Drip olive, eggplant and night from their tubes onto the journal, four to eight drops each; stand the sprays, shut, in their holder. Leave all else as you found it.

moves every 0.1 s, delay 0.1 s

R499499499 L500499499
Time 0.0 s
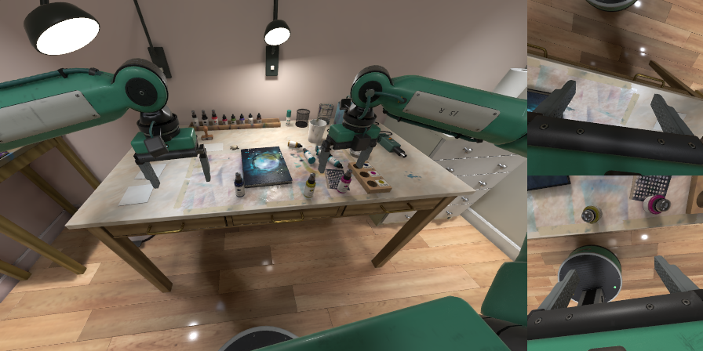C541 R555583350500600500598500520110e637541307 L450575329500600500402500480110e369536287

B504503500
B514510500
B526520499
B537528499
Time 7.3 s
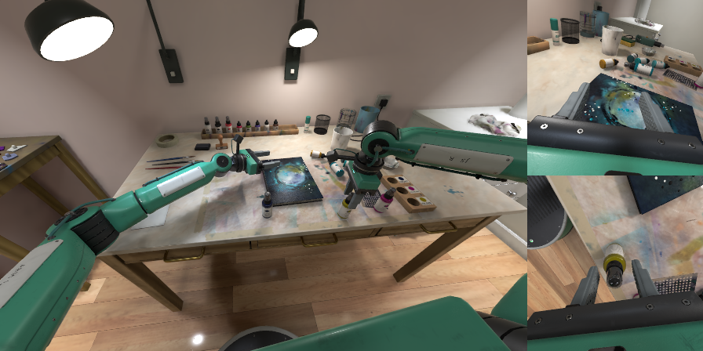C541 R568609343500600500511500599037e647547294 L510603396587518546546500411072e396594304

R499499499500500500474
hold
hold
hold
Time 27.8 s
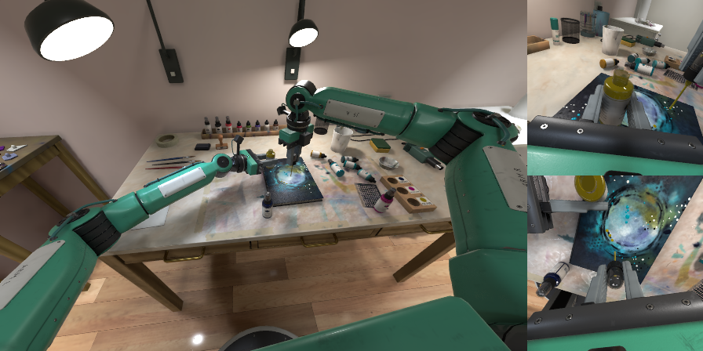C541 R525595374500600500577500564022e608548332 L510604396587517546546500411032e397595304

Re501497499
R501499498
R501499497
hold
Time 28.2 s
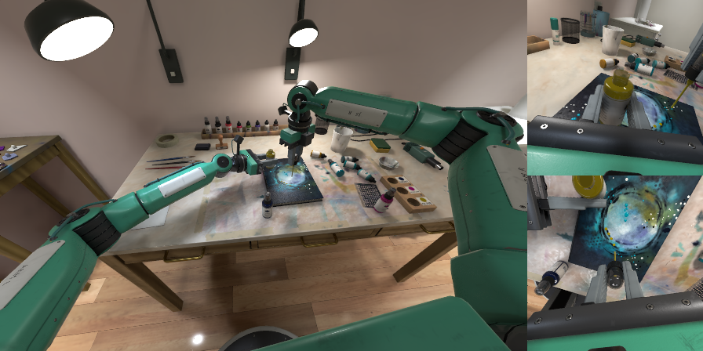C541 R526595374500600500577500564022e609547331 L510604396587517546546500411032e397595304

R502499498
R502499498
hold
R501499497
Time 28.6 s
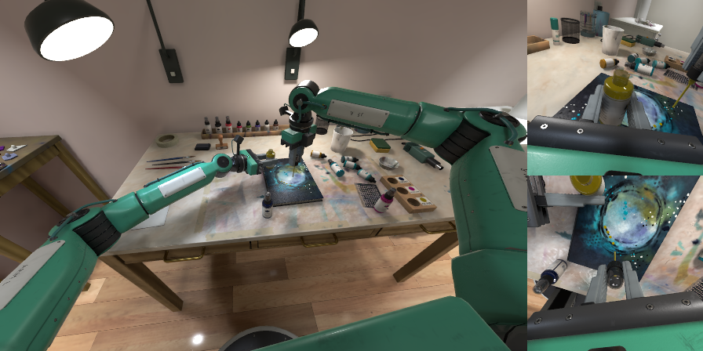C541 R527595373500600500577500564022e610547331 L510604396587517546546500411032e397595304

R501499497
R502499498
R502499498
hold
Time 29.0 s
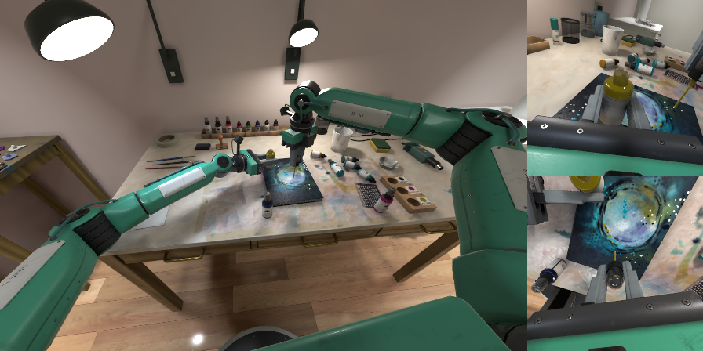C541 R527595373500600500577500564022e611547330 L510604396587517546546500411032e397595304

R500499498
hold
hold
R500498498
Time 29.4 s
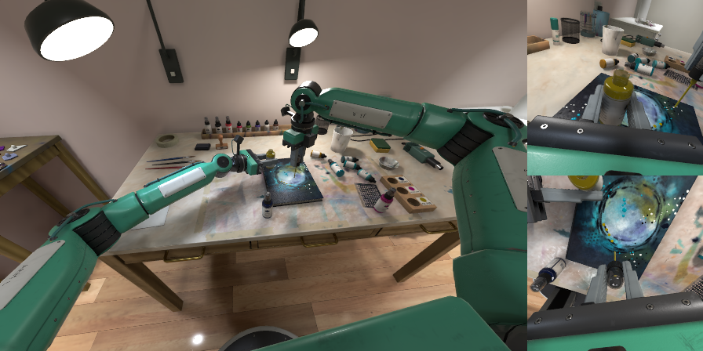C541 R528595372500600500577500564022e611547330 L510604396587517546546500411032e397595304

hold
R500499498
R500499498
R501499498
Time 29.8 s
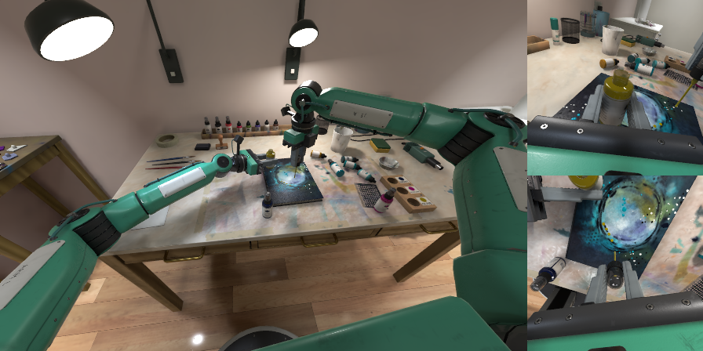C541 R528595372500600500577500564022e611547330 L510604396587517546546500411032e397595304

hold
hold
R500499499
hold
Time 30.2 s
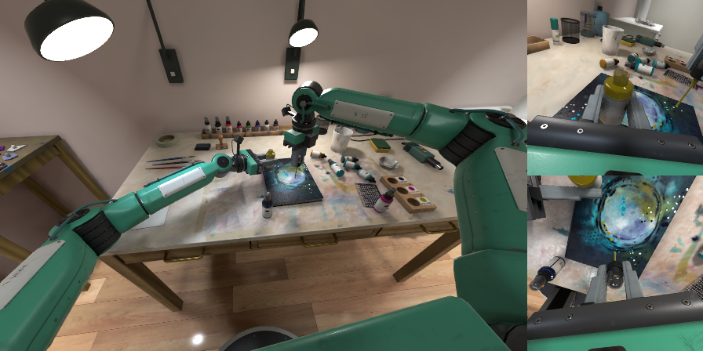C541 R528595372500600500577500564022e612547330 L510604396587517546546500411032e397595304

R499497499
R493489505
R485478512
R477469519
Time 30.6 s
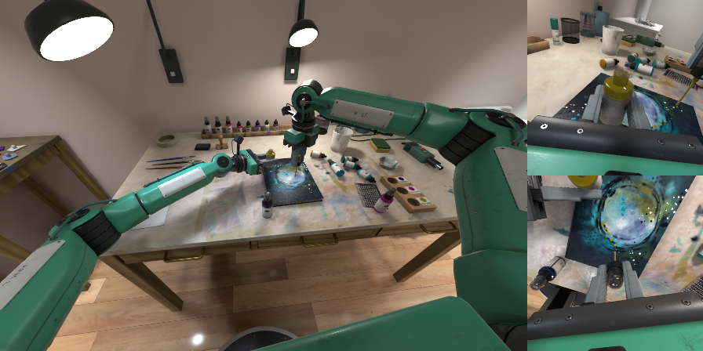C541 R528594373500600500577500564022e610547330 L510604396587518546546500411032e396595304

R473464523
R473465524
R474469523
R476479521
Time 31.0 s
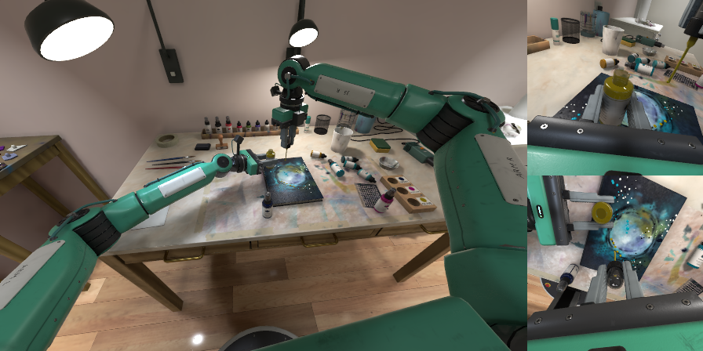C541 R518581382501600499577500563022e597541336 L510604396587517546546500411032e397595304

R478488519
R480495517
R482498515
R489503509
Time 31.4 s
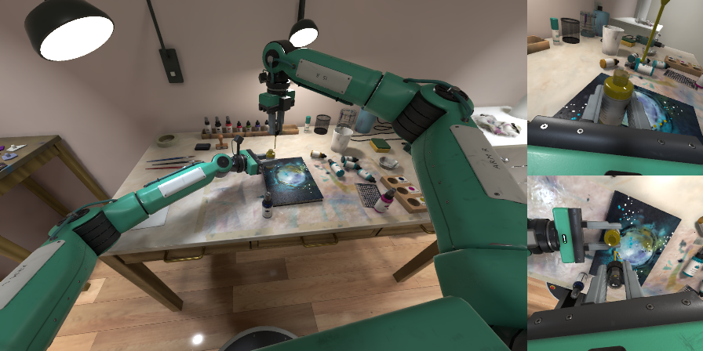C541 R508575391501600499577500564022e582538340 L510604396587517546546500411032e397595304

R496508503
R500516500e500505501
R501524499
R500529499
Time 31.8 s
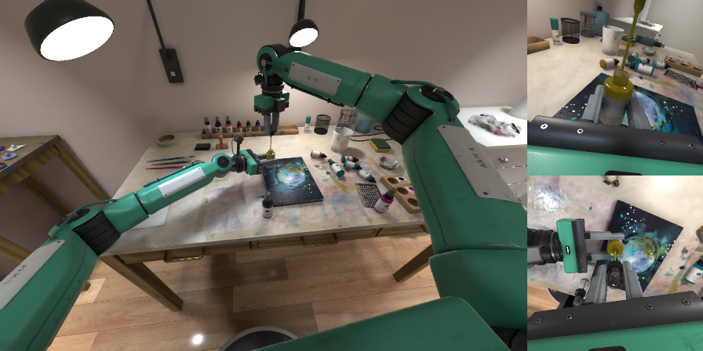C541 R506579393501600500577500564022e581539340 L510604396587517546546500411032e397595304

R500531499
R500526499
R500519498
R499511499
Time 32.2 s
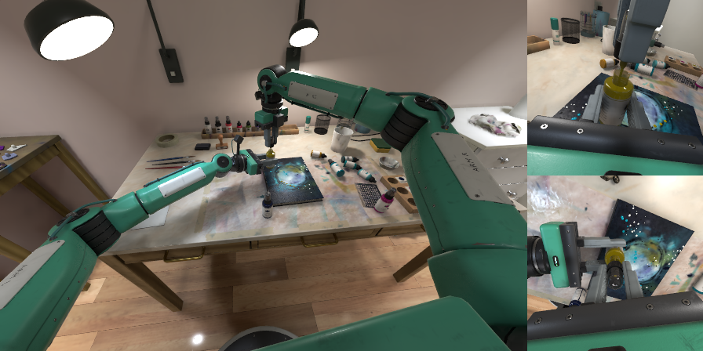C541 R506591393501600500577500563022e583544341 L510604396587517546546500411032e397595304

R499506501
R498502500
R498500497
R500499495
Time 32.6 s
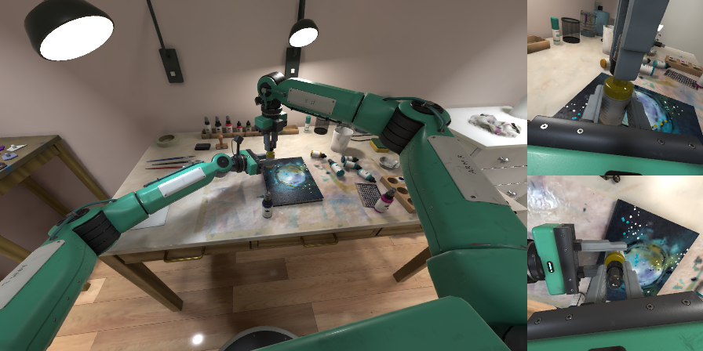C541 R506594394501600500577500563022e583546341 L510604396587518546546500411032e397595304

R502499496
R503500499
R502500501
R500500502
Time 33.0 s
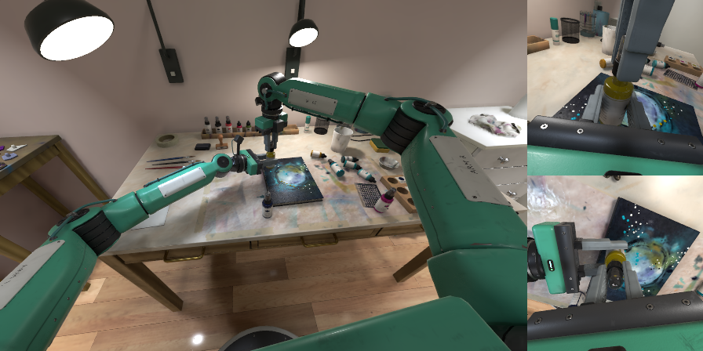C541 R506594393500600500577500564022e584546341 L510604396587518546546500411032e397595304

R498499502
R498501500
R499503498
R500503497
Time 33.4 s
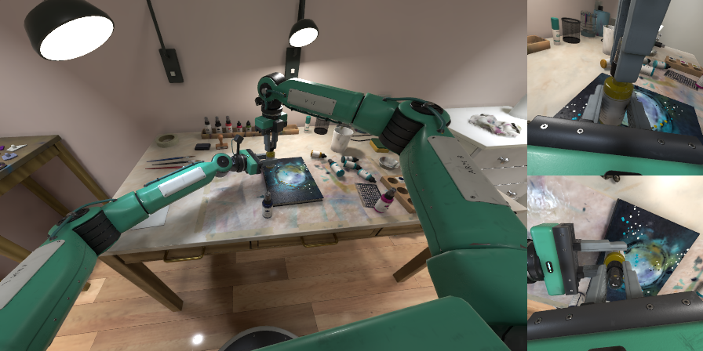C541 R506595394501600499577500564022e583546341 L510604396587518546547499411032e397595304

hold
hold
hold
hold
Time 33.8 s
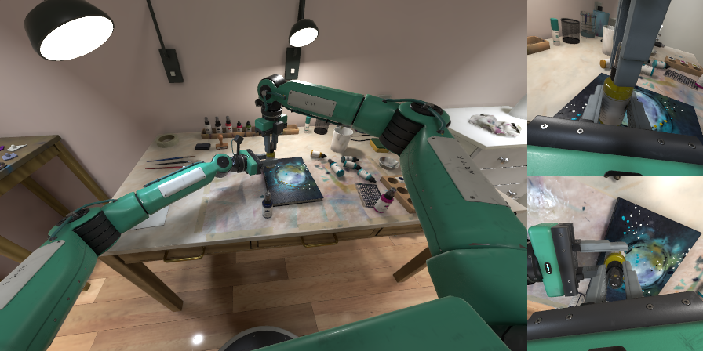C541 R506596393501600499577500564022e583547341 L510604396587517546546500411032e397595304

hold
hold
hold
hold
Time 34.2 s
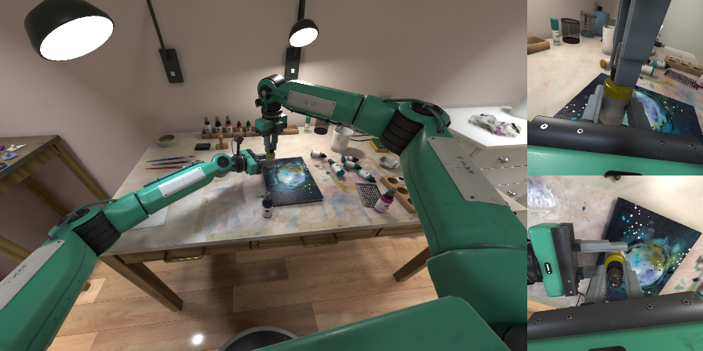C541 R506596393501600499577500564022e583547341 L510604396587517546546500411032e397595304

hold
hold
hold
hold
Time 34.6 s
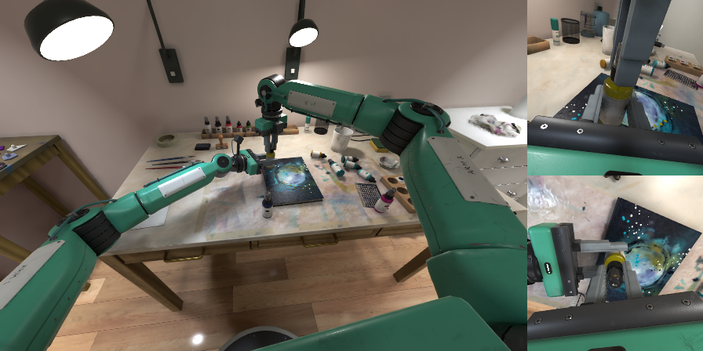C541 R506596393501600499577500564022e583547341 L510604396587517546546500411032e397595304

hold
hold
hold
hold
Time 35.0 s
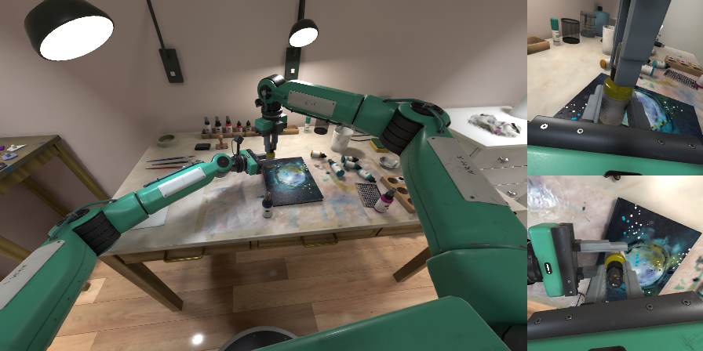C541 R506596393501600499577500564022e583547341 L510604396587517546546500411032e397595304

hold
hold
hold
hold
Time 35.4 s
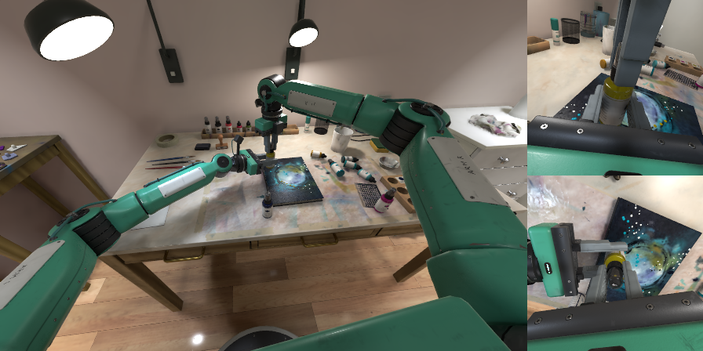C541 R506596393501600499577500564022e583547341 L510604396587517546546500411032e397595304

R500499499501522501500
R500499499501545500500
R500499499501556500500
R499499499501556501500
